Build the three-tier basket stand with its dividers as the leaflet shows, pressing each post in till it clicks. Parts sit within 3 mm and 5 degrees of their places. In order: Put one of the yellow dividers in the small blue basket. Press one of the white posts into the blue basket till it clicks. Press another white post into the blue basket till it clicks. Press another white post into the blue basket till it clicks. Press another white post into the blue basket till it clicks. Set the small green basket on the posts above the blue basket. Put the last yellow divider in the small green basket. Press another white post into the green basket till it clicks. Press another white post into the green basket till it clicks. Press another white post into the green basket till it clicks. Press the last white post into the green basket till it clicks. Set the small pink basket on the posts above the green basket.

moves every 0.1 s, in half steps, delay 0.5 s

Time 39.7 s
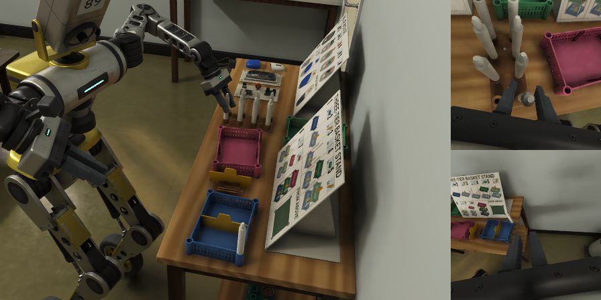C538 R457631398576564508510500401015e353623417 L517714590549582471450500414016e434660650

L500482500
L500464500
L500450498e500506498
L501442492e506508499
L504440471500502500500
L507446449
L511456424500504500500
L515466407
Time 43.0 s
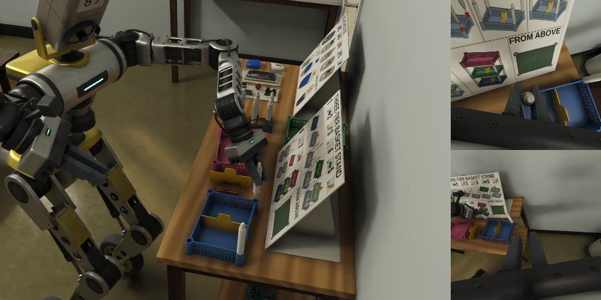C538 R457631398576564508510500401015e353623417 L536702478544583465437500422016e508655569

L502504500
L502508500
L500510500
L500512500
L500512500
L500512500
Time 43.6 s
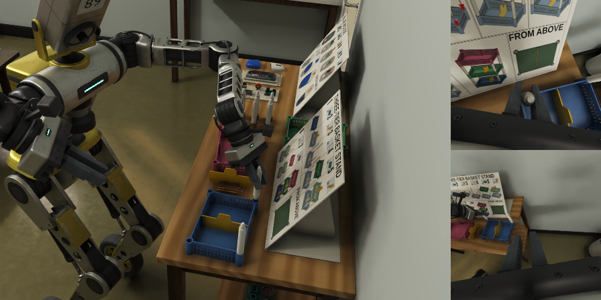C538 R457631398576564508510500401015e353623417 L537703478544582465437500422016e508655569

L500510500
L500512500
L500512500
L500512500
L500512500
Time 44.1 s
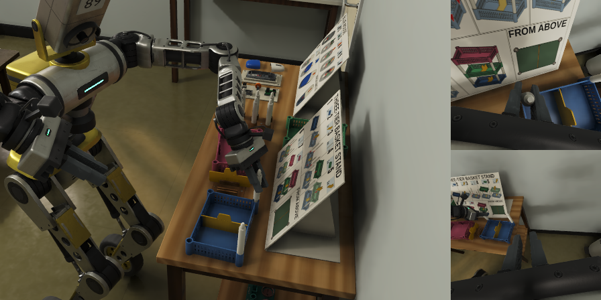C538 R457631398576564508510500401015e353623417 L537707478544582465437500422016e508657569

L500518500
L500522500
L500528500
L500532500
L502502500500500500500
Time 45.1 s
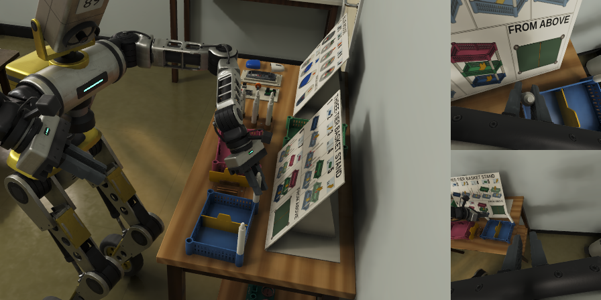C538 R457631398576564508510500401015e353623417 L537709478545582464437500422016e508658569

L498502500500500502510
hold
hold
hold
hold
hold
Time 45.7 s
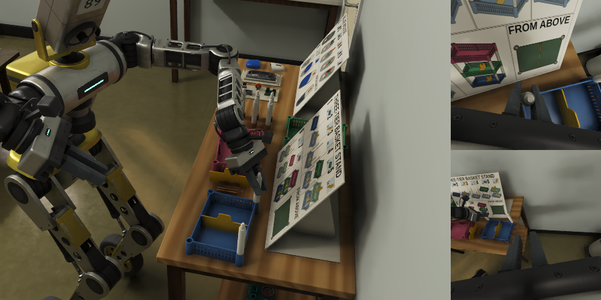C538 R457631398576564508510500401015e353623417 L537709478545582464437500422016e508658569

L500498500
L494490503
L487478510
L482470515
L478470517
L471478526502498500500
L459492540502498500503
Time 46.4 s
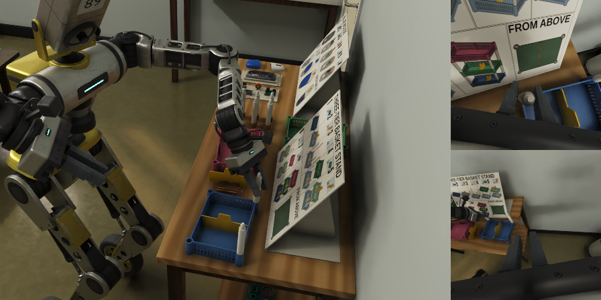C538 R457631398576564508510500401015e353623417 L536708478544582464437500422026e508658570

L456494561500494500500
L457490581500492500500
L467482596500488498500
L478478602500486498503e484484589
L491476606500486498500
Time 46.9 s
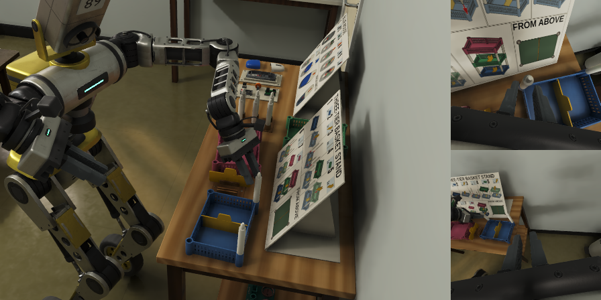C538 R457631398576564508510500401015e353623417 L529702484544582465438500422029e508655576

L499476607500486498500
L507476608500484498500
L513476607500482498500
L515478609500482498500
L517480609500484498500
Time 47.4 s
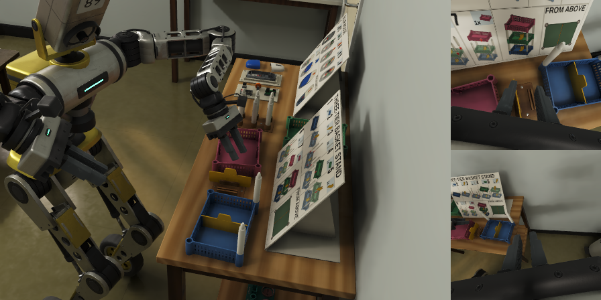C538 R457631398576564508510500401015e353623417 L521697509550581469446500416032e505652598

L517484609500484498500
L517488607500484498500
L515492607500484498500
L515496609500486498500
L511504609500488498500e401518558
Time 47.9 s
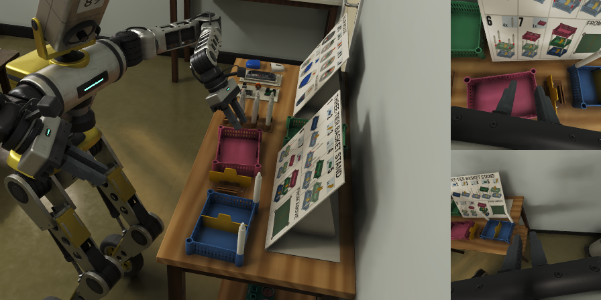C538 R457631398576564508510500401015e353623417 L524691538555580476459501409032e491653624

Re502502502 L505512608500488498500e398524549
L498520601498490498500
L490524588498494500500
L487528568500496500500
L490526544
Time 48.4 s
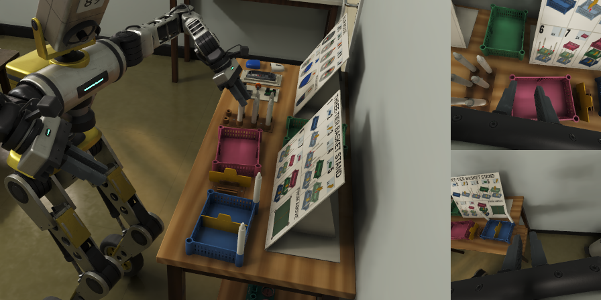C538 R457631398576564508510500401015e353623417 L528690567560578483472500404032e467655643

L493518521
L497508508
hold
hold
L502502500
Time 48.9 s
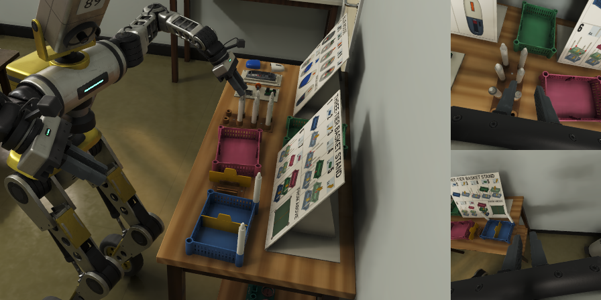C538 R457631398576564508510500401015e353623417 L527696588561578485477499403032e444659650

L506512497
L510526497
L514540496502500500500
L514550496
L510550497
L506546499e512502496
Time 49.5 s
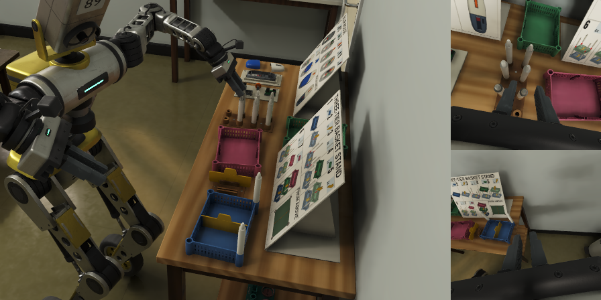C538 R457631398576564508510500401015e353623417 L527697589561578485477500403032e444658650

L504538499e506508499
L502530500e506502499
L500516500e506500497
L498506500
hold
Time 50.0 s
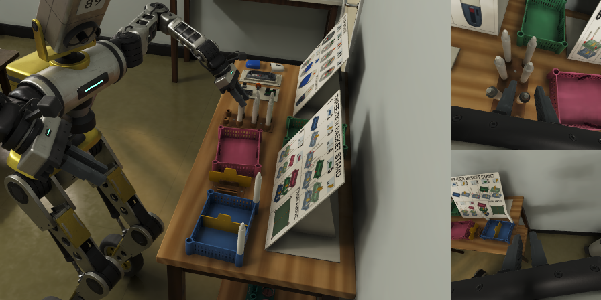C538 R457631398576564508510500401015e353623417 L529709588561578486477500403032e448658649

L500500500500500500468
hold
L500500500
hold
hold
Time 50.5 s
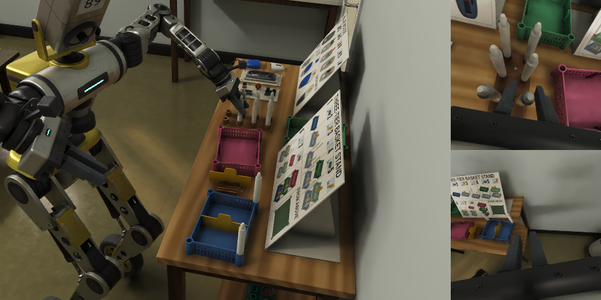C538 R457631398576564508510500401015e353623417 L530714588561578486477500403032e449658649

hold
hold
hold
L500482500
L500464500
L499450496
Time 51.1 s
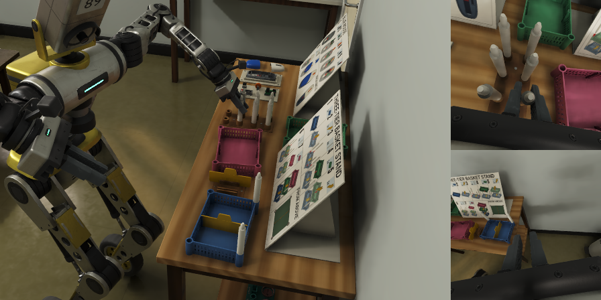C538 R457631398576564508510500401015e353623417 L530714588561578486477501403016e449658649

L498446488
L497444466500502500500
L496448440500504500500
L492456416500508500500
L490462402500510500500
L489468394500512500500
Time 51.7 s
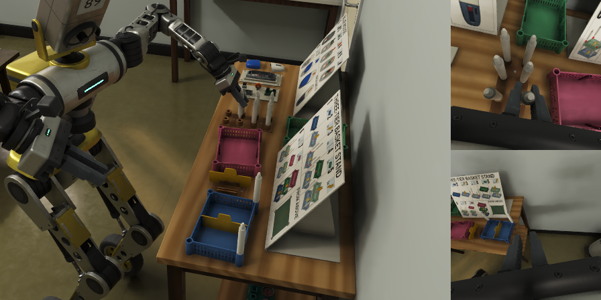C538 R457631398576564508510500401015e353623417 L530705587561578486477500403016e448658649

L489474391500512500500
L487482391500514500500
L487486391498514500500e591478427
L487488391498514500500e584474421
L488490389500516500500e579476414
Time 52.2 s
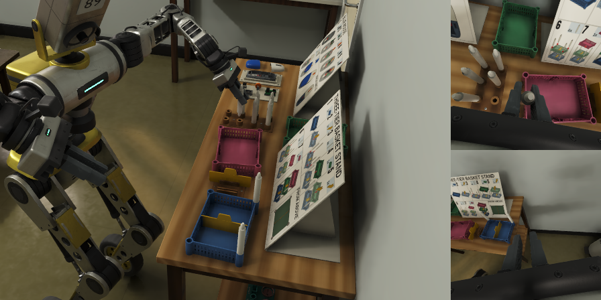C538 R457631398576564508510500401015e353623417 L527693565560578482470501405016e468656642

L486496389500516500500
L484498389500516500500
L481502392500516500500
L479504392498518500500
L477506392498518500500
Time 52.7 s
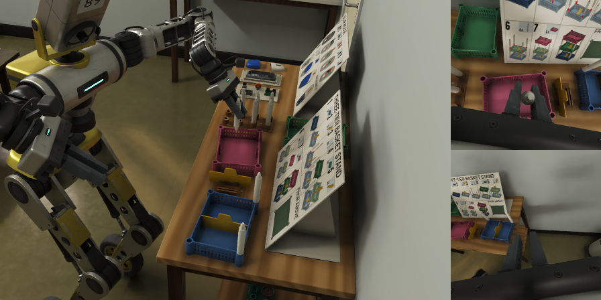C538 R457631398576564508510500401015e353623417 L524689536557578474458500409016e492651622

L477508392500516500500e526492399
L473510393500516500500e518492398
L471510393498516500500e510500402
L467514396498516500500e502506401
L465514396500514498500e499506405
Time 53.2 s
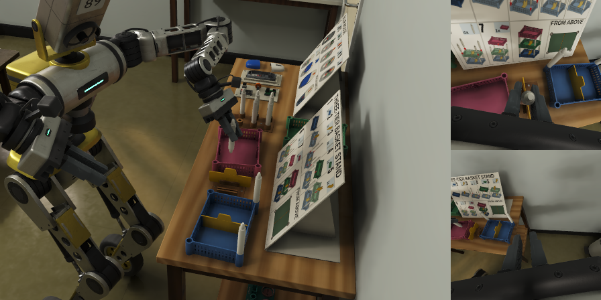C538 R457631398576564508510500401015e353623417 L519690506552578466445500417016e505649596

L463514396500514498500e490508400
L461514396498514500500e485510407
L460518401498512500500e477514406
L458514401498510500500e471508411
L456516405500508500500
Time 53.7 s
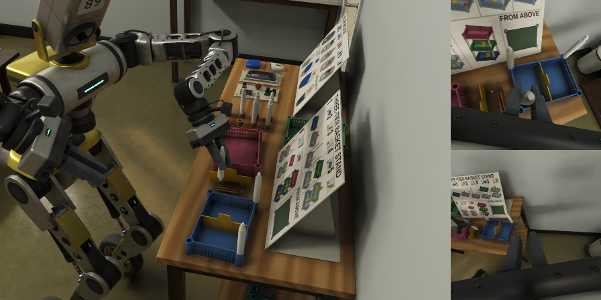C538 R457631398576564508510500401015e353623417 L510693478547578459434501425016e508649569

L459514411
L467512426
L476512447
L488518473
L497526492
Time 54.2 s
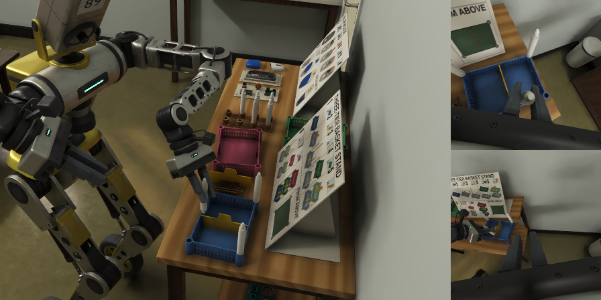C538 R457631398576564508510500401015e353623417 L499697451542578455427500432016e501651543

L500520500
hold
hold
hold
L500502502
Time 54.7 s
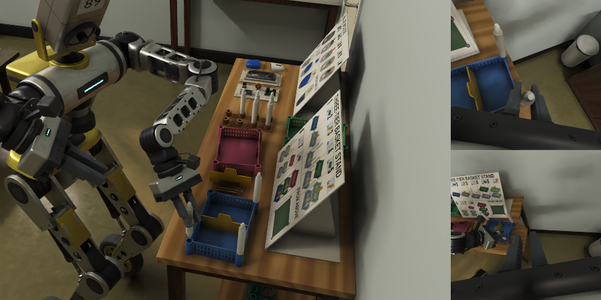C538 R457631398576564508510500401015e353623417 L493702439542578454426500432016e494655532

L500506502
L500510502
L500510500498502500500
L498512500
L498512500500500500500
L500512500
L500512500
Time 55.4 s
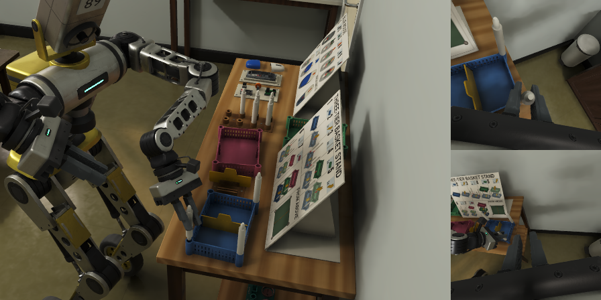C538 R457631398576564508510500401015e353623417 L493704439542578454427500432016e494656532

L500512500
L500510500
L500512500
L500516500
L500522500
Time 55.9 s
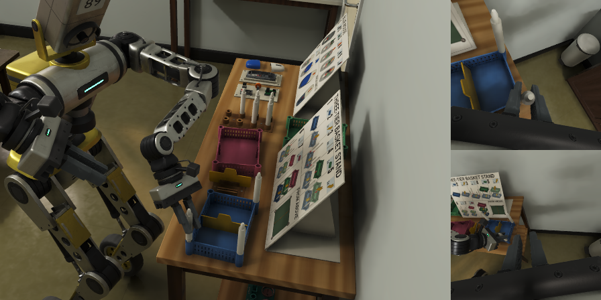C538 R457631398576564508510500401015e353623417 L493707439542578454426500433016e494657532

L500526500
L500530500
L502502498500500500500
L500502500
hold
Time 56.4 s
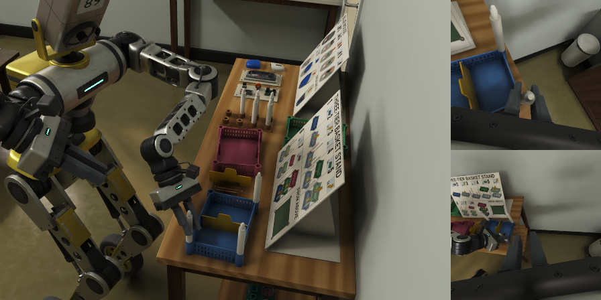C538 R457631399576564508510500401015e353623417 L493708439543577453426500433016e494658532

hold
hold
hold
L500502500502500502510
hold
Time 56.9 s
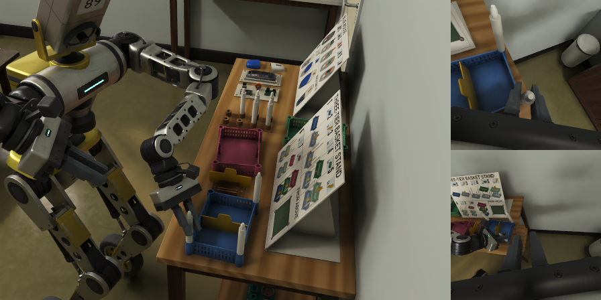C538 R457631398576564508510501401015e353623417 L493708439543577453426500433016e495658532

hold
hold
hold
L500500500
hold
L500498500
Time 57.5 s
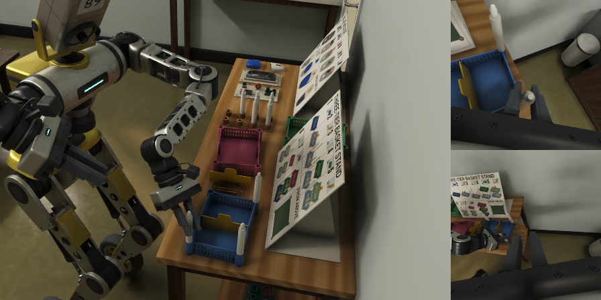C538 R457631398576564508510500401015e353623417 L493708439542578453426500433016e494658532

L498496502
L493486509
L484472518
L476458528
L471452540
